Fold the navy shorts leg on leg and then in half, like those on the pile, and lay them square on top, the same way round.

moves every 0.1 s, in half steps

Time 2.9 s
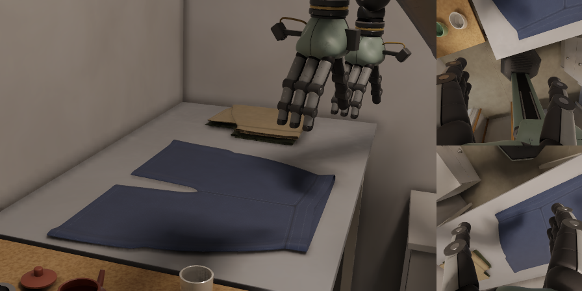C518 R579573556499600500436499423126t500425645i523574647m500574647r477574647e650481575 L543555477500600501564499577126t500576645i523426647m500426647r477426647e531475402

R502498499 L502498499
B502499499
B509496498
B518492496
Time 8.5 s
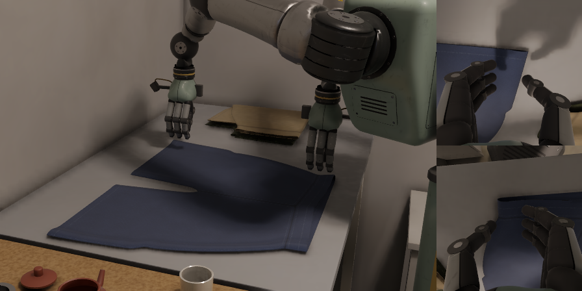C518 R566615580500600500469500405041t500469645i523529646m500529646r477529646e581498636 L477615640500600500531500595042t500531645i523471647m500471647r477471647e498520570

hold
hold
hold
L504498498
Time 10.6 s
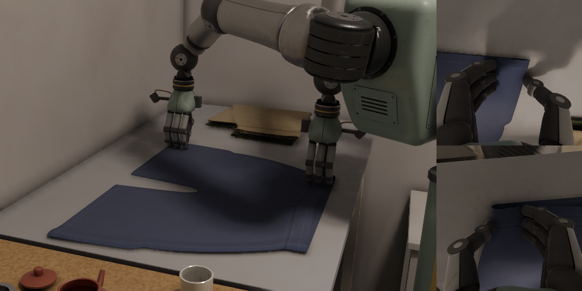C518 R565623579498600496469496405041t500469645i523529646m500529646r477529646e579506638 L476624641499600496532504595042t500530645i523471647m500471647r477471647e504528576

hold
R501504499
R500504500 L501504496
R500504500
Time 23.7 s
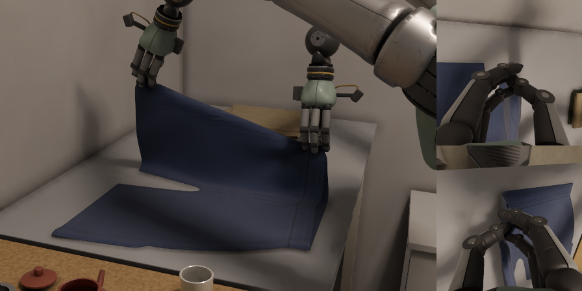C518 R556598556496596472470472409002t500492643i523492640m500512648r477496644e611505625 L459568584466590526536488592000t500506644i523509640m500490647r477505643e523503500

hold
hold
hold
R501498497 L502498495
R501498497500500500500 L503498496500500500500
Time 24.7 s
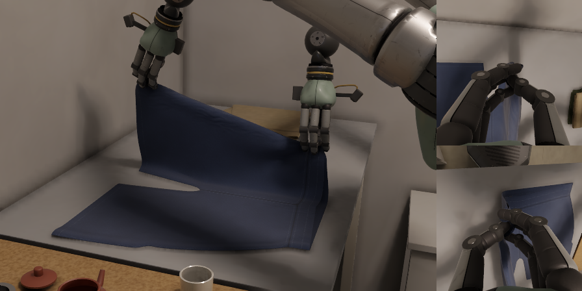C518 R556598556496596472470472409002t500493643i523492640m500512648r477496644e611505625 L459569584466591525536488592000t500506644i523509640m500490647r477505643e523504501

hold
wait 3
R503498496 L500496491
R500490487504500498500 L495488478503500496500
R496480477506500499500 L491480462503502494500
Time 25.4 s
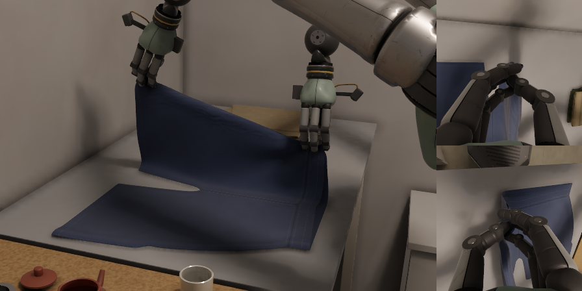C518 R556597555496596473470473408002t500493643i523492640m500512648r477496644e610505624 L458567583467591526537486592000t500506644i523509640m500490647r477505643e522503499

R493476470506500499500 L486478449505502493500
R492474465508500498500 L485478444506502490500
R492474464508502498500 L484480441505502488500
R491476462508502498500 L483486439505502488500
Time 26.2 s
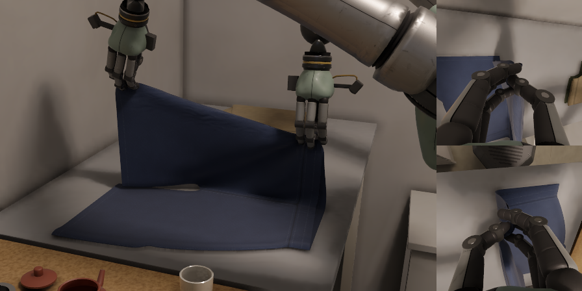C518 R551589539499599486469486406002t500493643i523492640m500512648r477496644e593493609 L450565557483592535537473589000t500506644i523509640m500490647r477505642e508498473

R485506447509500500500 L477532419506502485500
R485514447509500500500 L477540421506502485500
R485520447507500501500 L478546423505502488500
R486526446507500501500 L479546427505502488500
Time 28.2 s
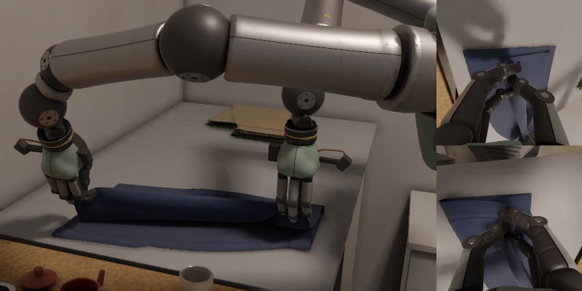C518 R540614505501600503469503405002t500493643i523492640m500512648r477496644e559504563 L435609511511586549529450581000t500506644i523509640m500489648r477506642e496525440

hold
hold
R500498500
R501498502
hold
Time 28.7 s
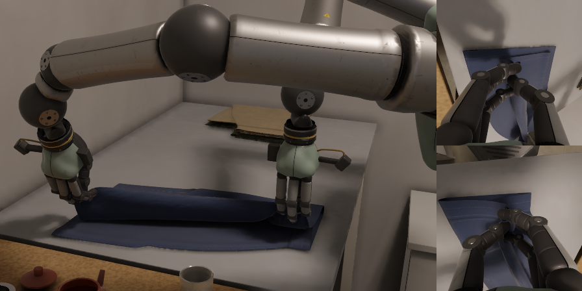C518 R540614505501600503470503405002t500493643i523492640m500513648r477496644e559504563 L435609511511586549529450581000t500506644i523509640m500489648r477506642e496525440

hold
hold
hold
R501502497503502501500 L502502495501500497500
R501506493 L499508489503500496500
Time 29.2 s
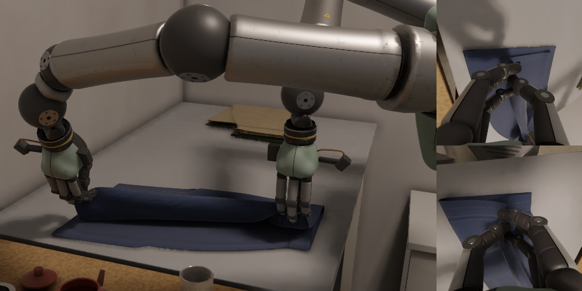C518 R540615505501600504469504405002t500493643i523492640m500513648r477496644e559505562 L435609511512586549529450581000t500506644i523509640m500489648r477506642e496526441

R500512491502500499500 L497514486504500495500
R499514489502500499500 L495518482504500495500
R500514487504500500500 L495520482504500495500
R500514487504500500500 L496520480504500495500
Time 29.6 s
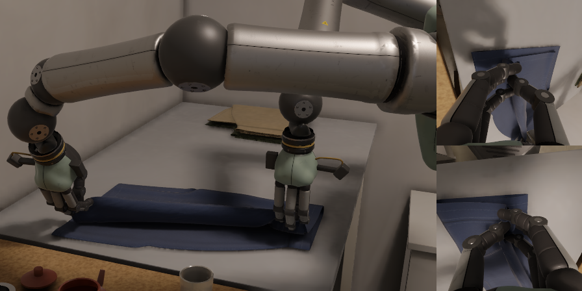C518 R539618502502600506469506405002t500493643i523492640m500512648r477496644e557507558 L433613507515584552527446580000t500506644i523509640m500489648r477506642e495529441

R500514487 L496518480506500494500
R500514488502500499500 L495518482506500494500
R501512490504500500500 L497514486m500521491
R501510493 L498510488504500498500
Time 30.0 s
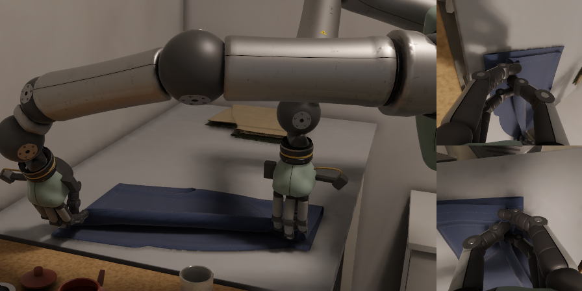C518 R538621499503600508469509405002t500493643i523492640m500512648r477496644e556509553 L432617503518582555526442578000t500505643i523509640m500489648r477506642e495534442

L500504491
R504500498
hold
hold
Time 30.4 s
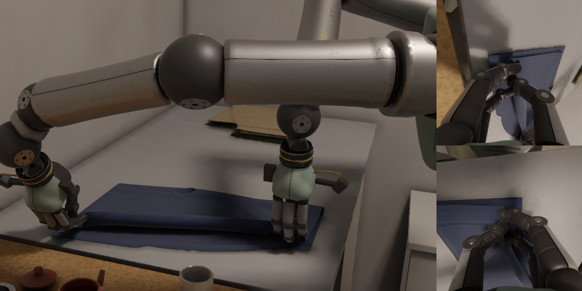C518 R538622499502600509469509405002t500493643i523492640m500512648r477496644e556510552 L432618502518581556525441577000t500505643i523509640m500489648r477506642e495535443

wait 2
Rt500519489i500503501m500482493r500495497 Lt500481488i500497501m500518493r500501499
Rt500502497i500517505m500497497r500511502 Lt500499497i500482505m500503497r500486503
Rt500482501i500528506m500513499r500526503 Lt500520501i500472506m500485499r500472504
Rt500474502i500531505m500518499r500530503 Lt500527502i500470505m500481499r500468504
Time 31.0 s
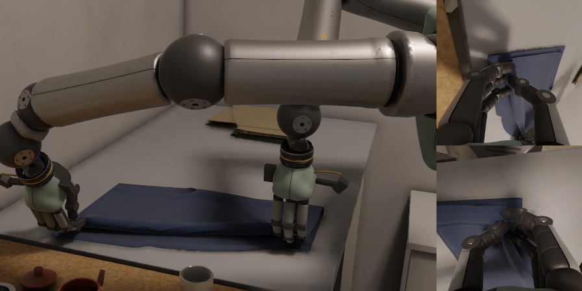C518 R539622499502600509469509405009t500490643i523504644m500517648r477506646e556510552 L431618502518581556525441577005t500509643i523495644m500486647r477494645e495535443

Rt500472502i500528503m500518499r500525501 Lt500528502i500478502m500480499r500475502
Rt500483501i500528501m500512498r500515500 Lt500516501i500483501m500489500r500485501
Rt500493500i500523500m500507498 Lt500507500i500490500m500496500r500493500
Rt500499500i500517499m500503498
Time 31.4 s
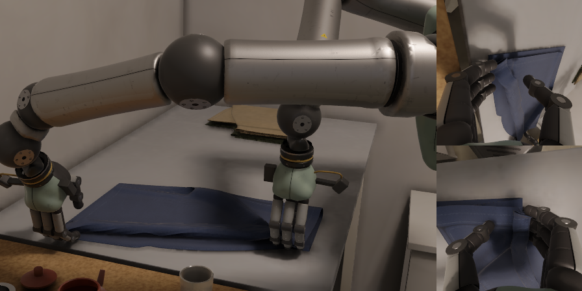C518 R539622499502600509469509405052t500466645i523536646m500536646r477531647e556510552 L431618502518581556525441577047t500533645i523471647m500468647r477469647e495535443

Ri500509499m500501499
Ri500496501m500497501
Ri500490501m500496501
Ri500490501m500496501
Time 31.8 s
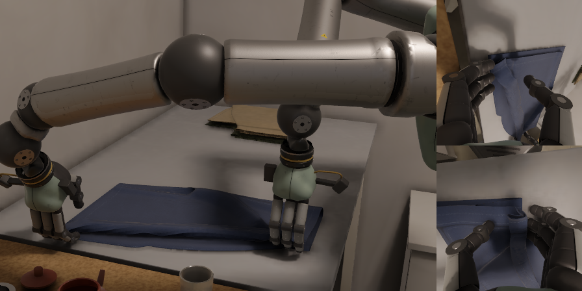C518 R539622499502600509469509405051t500466645i523539646m500535646r477532647e556510552 L431618502518581556525441577048t500533645i523468647m500468647r477468647e495535443

Ri500493500m500497500
hold
Rm500499500
hold
L504496498
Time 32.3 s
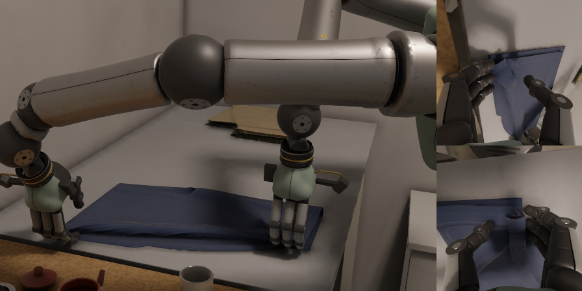C518 R538622499502600509469509405048t500466645i523532647m500532646r477532647e556510552 L431618502518581556525441577048t500533645i523468647m500468647r477468647e495535443

R502498499 L503492496
R501498497 L502490495
R501498497 L502488495
R501498497 L502488495
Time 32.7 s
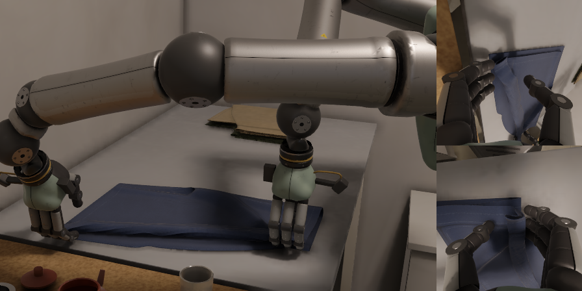C518 R538622498502600509469509405048t500466645i523532647m500532646r477532647e556510551 L431617501518581556525441577048t500533645i523468647m500468647r477468647e495534442

R503496496 L503488496
L503490496
R502498499 L502490495
R502498499 L503492496
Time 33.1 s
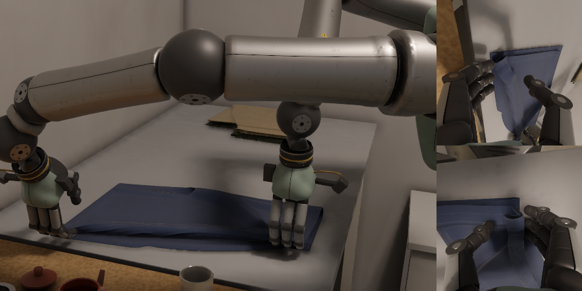C518 R538621498502600509469509405048t500466645i523532647m500532646r477532647e556510551 L431615500518581556525441577048t500533645i523468647m500468647r477468647e495533442

R502498499 L504494498
hold
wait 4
L505496502
hold
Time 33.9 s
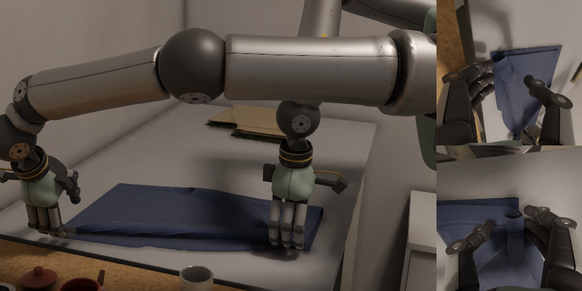C518 R538621497502600509469509405048t500466645i523532647m500532646r477532647e556510551 L431615500518581556525441577048t500533645i523468647m500468647r477468647e495533441

hold
hold
R502482504497496499500t500497500i500504500m500504500r500504500 L508486498495496498500t500503500i500497500m500497500r500497500
R501464506496492500500t500493500i500507500m500507500r500507500e510474518 L511472496491492496500t500507500i500493500m500493500r500493500
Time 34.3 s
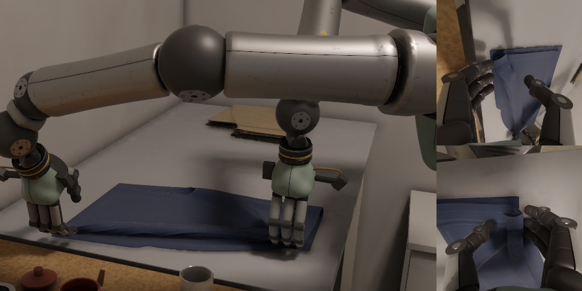C518 R538619498503600508471508405051t500465645i523534647m500534646r477534647e556509552 L431613500518582554523443579050t500535645i523467647m500467647r477467647e495532441

R502456508494490501500t500490500i500510500m500510500r500510500e512468523 L513462495489490497500t500510500i500490500m500490500r500490500
R502460508492488502500t500488500i500511500m500511500r500511500e513472527 L515462494487488498500t500512500i500489500m500489500r500489500
R499472510494484501500t500488500i500512500m500511500r500511500 L515470494486486496500t500511500i500490500m500490500r500490500
R497484511496482500500t500488500i500512500m500512500r500512500 L517482493486486496500
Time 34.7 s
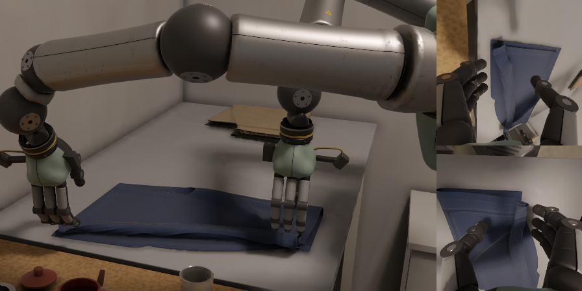C518 R537612499501600503481504402076t500452645i523547647m500547647r477547647e559503557 L434607498516586548514450585074t500547645i523455647m500455647r477454647e496525438

R498490513497480499500t500488500i500512500m500512500r500512500 L519490494488484495500t500504500
R497492515499478498500t500487500i500511500m500512500r500512500 L519494494490480494500
R497492515500478500500t500487500i500511500m500511500r500511500 L522496495489478497500
R495492516500476500500t500491500i500511500m500511500r500511499 L523496496489476497500
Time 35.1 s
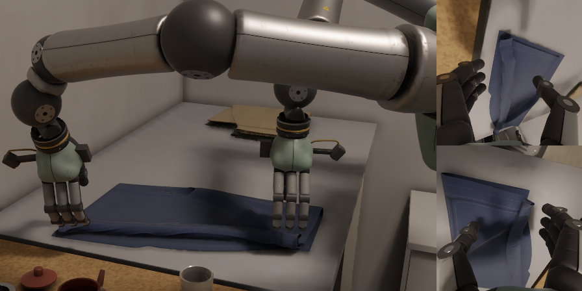C518 R536610502501600503497503400105t500438646i523561647m500561647r477561647e560500560 L437606497511589543499457590078t500549645i523453647m500453647r477452647e497523433

R494494519500474500500t500490500i500511500m500511500r500511499 L525496496488476495500
R493494520497474499500t500490500i500511500m500510500r500508500 L526498497488476495500
R494494522497474499500t500493501m500507500r500507500 L527498499488474495500
R494494522500472500500t500495500r500504500 L530498500488474495500
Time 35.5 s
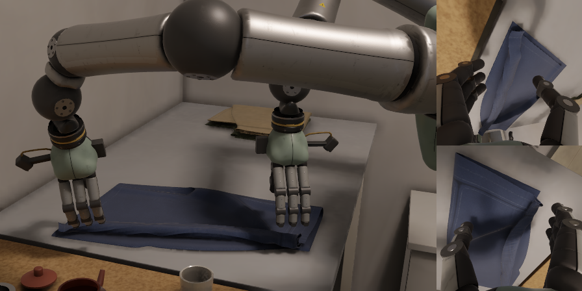C518 R534609507501600502518502402126t500428646i523574647m500574647r477573647e562498563 L442606496507593537479465591078t500549645i523453647m500453647r477452647e498522427

R494494522500472500500t500496499 L531496499487474493500
R492496523498470501500 L532496501487472493500
R491496525498470501500 L532498501486472496500
R489496526499470498500e508488507 L533498502486472496500
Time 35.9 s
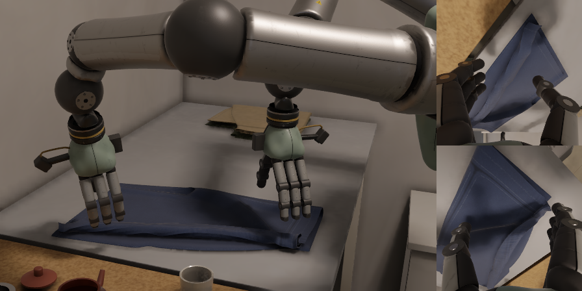C518 R532609512500600501539501408126t500425645i523574647m500574647r477574647e563496566 L449606496504596529459475588079t500549645i523453647m500453647r477452647e499521425

R489496526499472498500t500499500e507488505 L535496501487472493500
R490496524498470501500e507490508 L536498499487472493500
R490498524498470501500 L535498501487472493500
R490498524498472501500 L535498501485472494500
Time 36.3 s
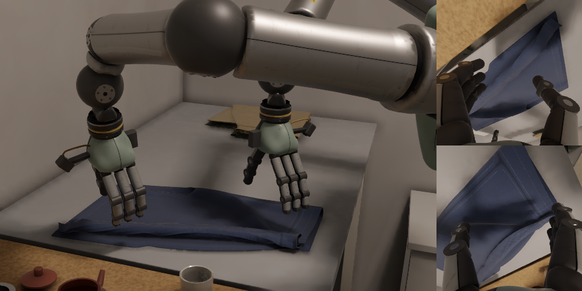C518 R529609517500600500559500419126t500424645i523574647m500574647r477574647e565493567 L456606496504598521440486579079t500549645i523453647m500453647r477452647e499520424

R489498526500472500500 L537498500485474494500
R490500524500472500500 L536498499488474495500
R490504524500472500500 L535500497489474497500e501488506
R489506522500474500500 L536504494490474499500e501486506
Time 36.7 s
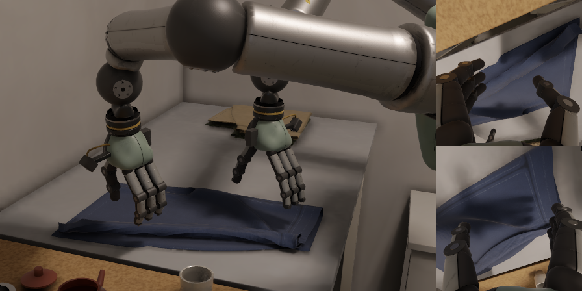C518 R526609522500600500575500434126t500424645i523574647m500574647r477574647e566492569 L463607495504599513425494566079t500549645i523453647m500453647r477452647e499519426

R491508521500474500500 L538506498491474500500
R491510521500476500500 L539510497491474500500
R492512523500478500500 L538514495493476499500e499502503
R491512521500478500500 L537516496494478501500e501492506
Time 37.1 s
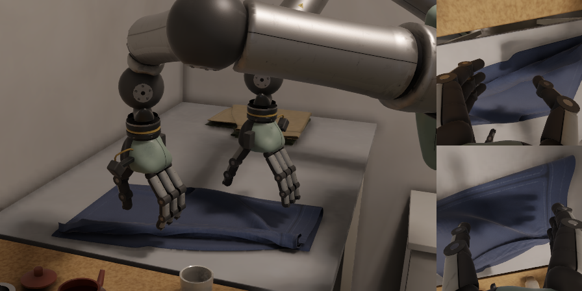C518 R523612526500600500585500448126t500424645i523574647m500574647r477574647e566493570 L470610494502600507414498551079t500549645i523453647m500453647r477452647e499519425

R493512520500478500500 L535518497494480501500e499496507
R493512517498480501500 L534518495493480499500e497504511
R492512515498482501500 L531518494494482501500
R492512515500484500500e494514506 L532518496494484501500
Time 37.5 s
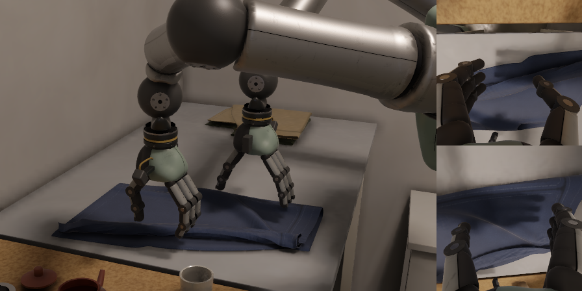C518 R521615530500600500592500461126t500424645i523574647m500574647r477574647e566494570 L477614493500600503408499538079t500549645i523453647m500453647r477452647e499518426

R494510515500486500500e493516508 L528514496496486500500
R496508514500486500500e494516510 L523510496496486500500
Re497512506 L515504499
R502500504
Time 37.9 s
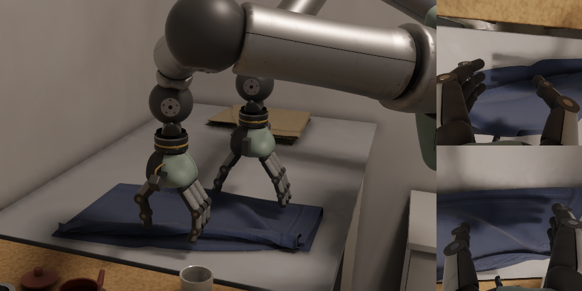C518 R520617532501600500595499469126t500424645i523574647m500574647r477574647e565497572 L481616493500600500405500531079t500549645i523453647m500453647r477452647e499520426

L503498501
hold
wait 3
L500498500
hold
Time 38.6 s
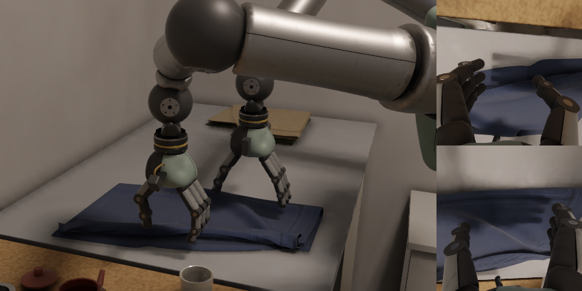C518 R520616532501600500595499468126t500424645i523574647m500574647r477574647e565497572 L480616492500600500405500531079t500549645i523453647m500453647r477452647e499520426

hold
hold
R501504497 L504504503
R499512494 L504514503
R501518493501500502500 L503520501
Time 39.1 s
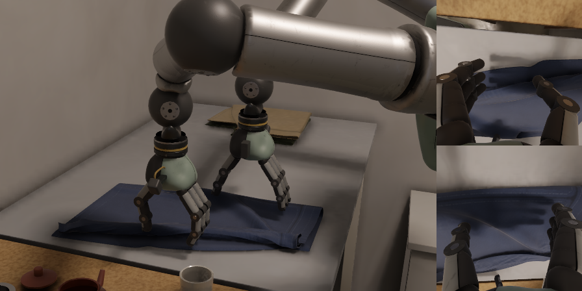C518 R520618531501600500595500468126t500424645i523574647m500574647r477574647e564498571 L481619493500600500405500531079t500549645i523453647m500453647r477452647e498520427

R498520492 L503522501
R501516493 L504516503
R503508496 L504508503
R503502501 L503502501
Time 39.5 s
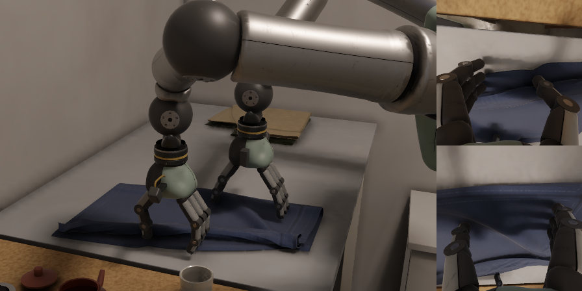C518 R519621530500600500595500468126t500424645i523574647m500574647r477574647e562500570 L481622493500600500405500531079t500549645i523453647m500453647r477452647e498522428

R503500501 L503500501
R503500501 L503502501
R503502501
L502500499
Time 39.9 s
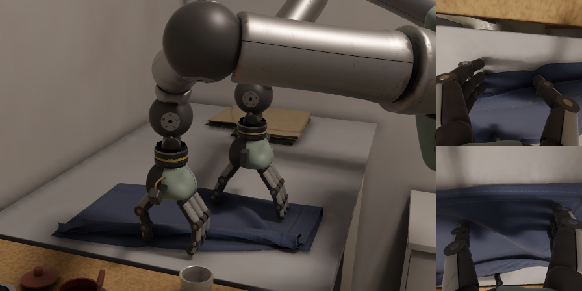C518 R519622530500600500595500468126t500424645i523574647m500574647r477574647e562501570 L481623493500600500405500531079t500549645i523453647m500453647r477452647e498523428

R503502501 L502500499
L503502501
R502502499 L503502501
hold
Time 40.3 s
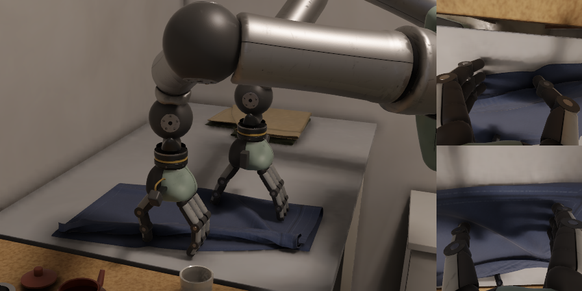C518 R519623530500600500595500468126t500424645i523574647m500574647r477574647e562501570 L481624493500600500405500531079t500549645i523453647m500453647r477452647e498523428

R503502501 L503500501
L503502501
R503502501
L503500501
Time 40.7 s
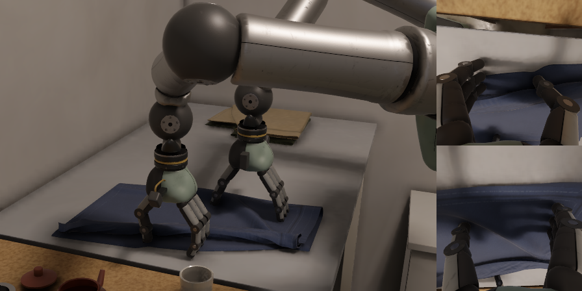C518 R519623530500600500595500468126t500424645i523574647m500574647r477574647e562502570 L481624493500600500405500531079t500549645i523453647m500453647r477452647e498524428

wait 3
R503500501
R503502501
R503504501 L503500501r500500499
hold
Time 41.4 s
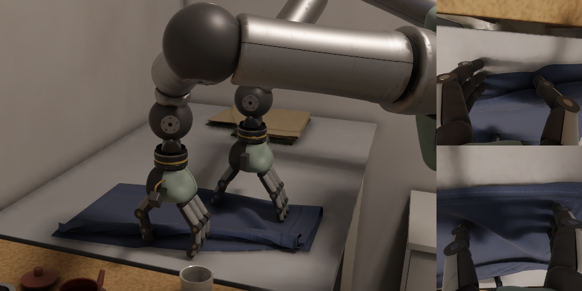C518 R519624530500600500595500468126t500424645i523574647m500574647r477574647e562502570 L481624493500600500405500531079t500549645i523453647m500453647r477452647e498524428

Lt500501500
R501500502 L503500501
R503502505
R505500509i500500499
R507500512 Lr500500501
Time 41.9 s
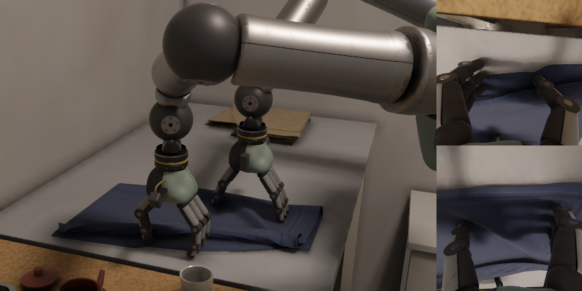C518 R519624531500600500595500468126t500424645i523574647m500574647r477574646e562502571 L481624493500600500405500531079t500549645i523453647m500453647r477452646e498524428

R507502512
R507500512m500499500
R507500512500498500500 L502502499
R507502512 L502500499
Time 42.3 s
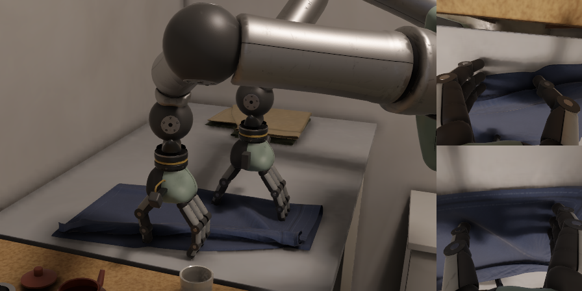C518 R520624533500600500595500469126t500424645i523574646m500574647r477574646e563502573 L481624493500600500405500531079t500549645i523453647m500453647r477452647e498524428

R507500512i500499501
R505500513
R505502513
R506500511
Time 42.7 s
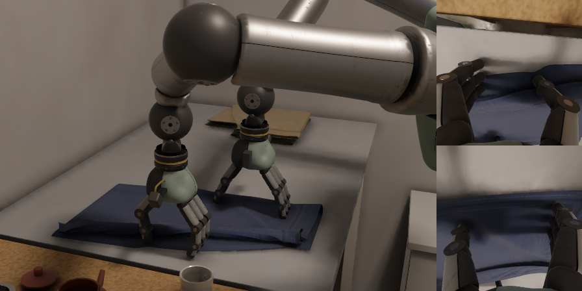C518 R521624535500600500595500469126t500424645i523574647m500574647r477574646e563502574 L481624493500600500405500531079t500549645i523453647m500453647r477452647e498524428

R506500511
R507502512 Lt500500499
R506502511
R505500509
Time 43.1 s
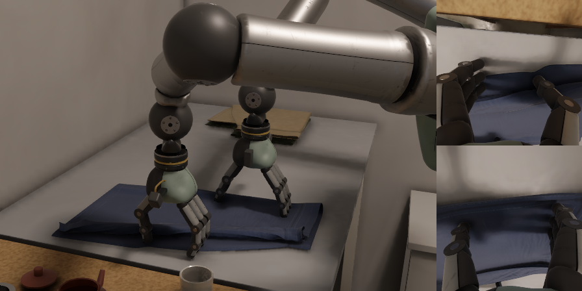C518 R522624537500600500595500469126t500424645i523574647m500574647r477574646e564501576 L481624493500600500405500531079t500549644i523453647m500453647r477452647e498524428

hold
hold
Rr500499501 Lt500500501
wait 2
R504500503500502500500t500501500
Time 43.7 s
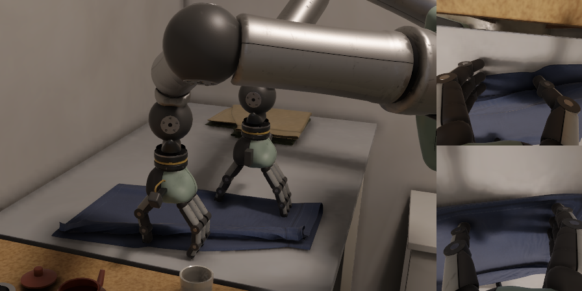C518 R522624538500600500595500469126t500424645i523574647m500574647r477574647e564501576 L481624493501600500405500531079t500549645i523453647m500453647r477452647e498524428

R503502505
R503502505499504498500 Lr500501500
R504500507499506498500m500501500r500499500
R506500506t500501501
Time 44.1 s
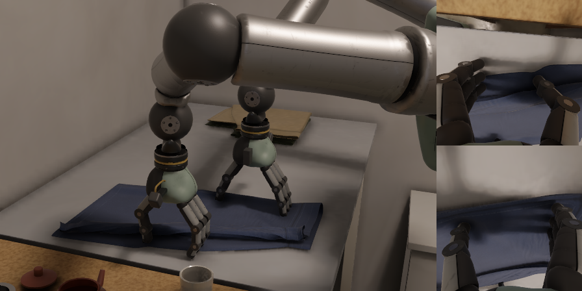C518 R522624539501600499594499466126t500424644i523574647m500575646r477574647e564502577 L481624493500600500405500531079t500549645i523453647m500453647r477452647e498524428

R506502506500504500500
R506502506501506502500m500499500
R504500507
R504500507500504500500t500502501i500501500
